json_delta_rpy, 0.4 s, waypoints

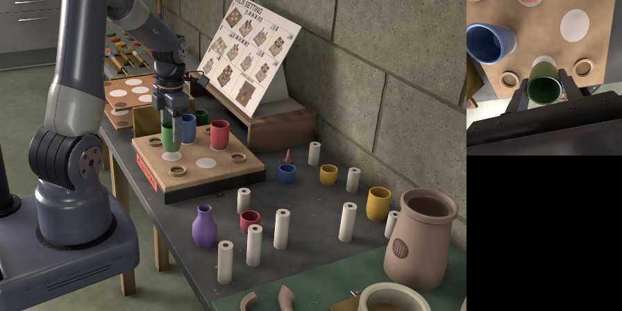R 375 179 116, 0 0 -100, 0 -100 0, 49. Base. Camera -187 -949 760, 48 72 -49, 84 -54 3

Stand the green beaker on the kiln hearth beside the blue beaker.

{"arm": {"position": {"x": -0.6, "y": -0.5, "z": -9.4}, "rotation": {"roll": -0.1, "pitch": 0.0, "yaw": 0.0}, "grip": 0.40}, "base": {"forward": 0.0, "left": 0.1, "turn_left": 0.0}}
